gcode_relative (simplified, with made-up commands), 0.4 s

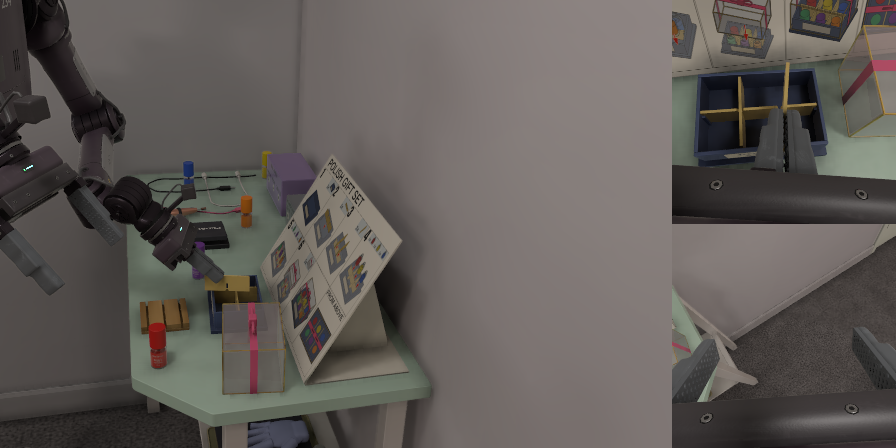R 407 -402 368, 67 -13 -73, -19 -98 0, 110. L 454 64 95, 73 7 -68, 9 -100 0, 2. Base. Camera 701 -1079 741, -2 91 -42, 100 5 6

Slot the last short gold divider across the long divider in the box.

T2 G91 G1 X15.8 Y1.0 Z-12.5 A0.0 B0.1 C8.3 S0.0
